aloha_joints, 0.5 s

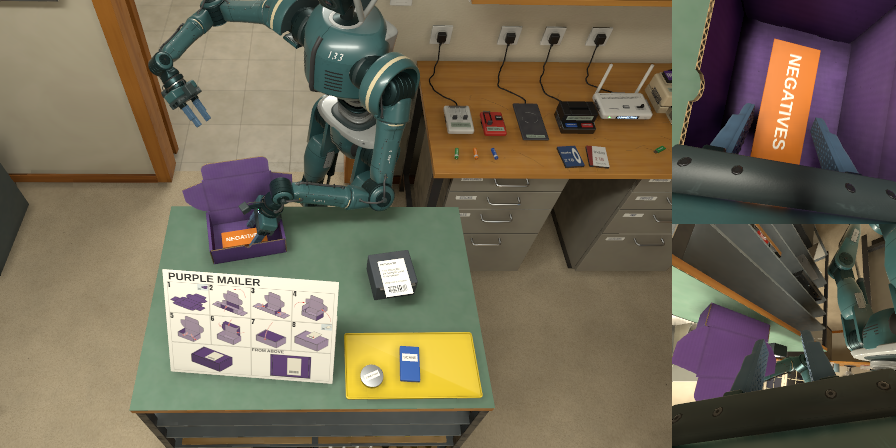R joints 51 67 -58 96 123 -76 78, 421 -242 1030, -11 74 -66, -88 -38 -28, 40. L joints 22 20 -25 100 29 -83 -1, 517 147 904, 41 -24 -88, -49 -87 0, 67. Torso joints 487. Base. Camera 971 1011 2269, -40 -43 -81, -76 65 2
[0.381, 0.346, -0.434, 1.753, 0.503, -1.443, -0.010, 0.61, 0.895, 1.162, -1.004, 1.673, 2.151, -1.326, 1.361, 0.36, 0.487, 0.000, 0.000, 0.000]

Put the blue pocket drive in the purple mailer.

[0.462, 0.383, -0.376, 1.907, 0.586, -1.654, 0.040, 0.61, 0.895, 1.163, -1.004, 1.674, 2.150, -1.325, 1.362, 0.36, 0.487, 0.000, 0.000, 0.000]
